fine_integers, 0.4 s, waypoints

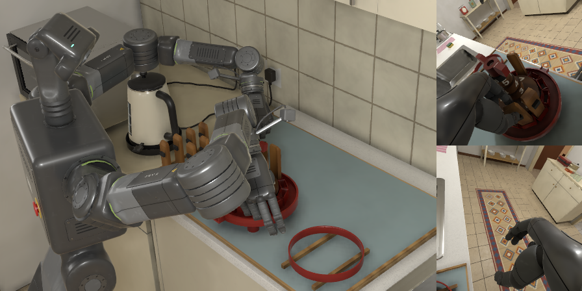R 329 -343 276, 26 -11 -96, -39 -92 0, 59, tips 15 10 125, 23 84 125, 6 83 126, -10 40 66, -22 39 59. L 471 95 161, -17 -1 -99, 17 99 -4, 2, tips 17 -33 124, 17 -55 126, 7 -45 63, -10 -43 56, -22 -42 51. Base. Camera -188 -1380 1186, 31 79 -53, 91 -40 -7
32907,-34304,27592,29931,-6127,4293,5850,1466,990,12460,2335,8368,12546,602,8312,12578,-1003,4024,6560,-2163,3895,5918,47105,9459,16072,-2526,-29654,400,173,1663,-3326,12431,1729,-5478,12610,666,-4520,6286,-1007,-4340,5571,-2177,-4163,5119,0,0,0

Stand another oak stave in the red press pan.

32927,-34290,27592,29934,-6127,4289,5850,1473,1020,12460,2330,8363,12548,598,8282,12580,-1010,4018,6559,-2106,3897,5894,47048,9616,15970,-2546,-29654,373,0,1754,-3328,12430,1729,-5379,12610,662,-4467,6348,-1039,-4287,5580,-2104,-4075,5204,-6,-9,-2
